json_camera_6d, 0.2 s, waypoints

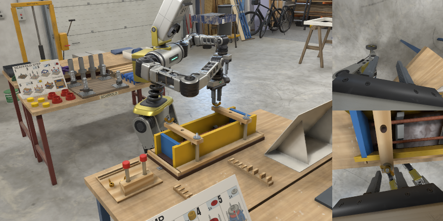R 275 -58 1673, 5 92 39, -73 30 -61, 35. L 374 -257 2043, 5 92 39, 81 19 -55, 50. Base. Camera 1604, -5 -92 -39
{"right": {"position": [0.275, -0.058, 1.673], "rotation": [0.681, 0.252, -0.688, -0.730, 0.302, -0.612], "gripper": 0.035}, "left": {"position": [0.374, -0.257, 2.043], "rotation": [0.579, -0.341, 0.740, 0.814, 0.187, -0.551], "gripper": 0.050}, "base": [0.000, 0.000, 0.000]}

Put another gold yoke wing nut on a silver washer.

{"right": {"position": [0.263, -0.078, 1.650], "rotation": [0.660, 0.261, -0.704, -0.749, 0.295, -0.593], "gripper": 0.035}, "left": {"position": [0.373, -0.257, 2.043], "rotation": [0.579, -0.341, 0.740, 0.814, 0.187, -0.551], "gripper": 0.050}, "base": [0.000, 0.000, 0.000]}
